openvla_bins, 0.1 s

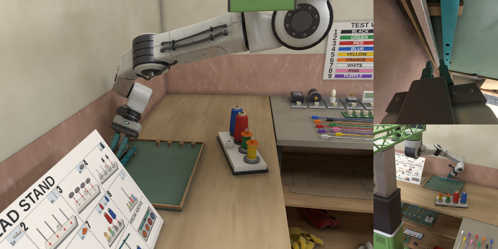R -249 97 1080, -36 91 -20, 93 36 -7, 20. Base. Camera 548, -4 -92 -38

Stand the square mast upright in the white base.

127 130 128 128 128 128 54 128 128 128
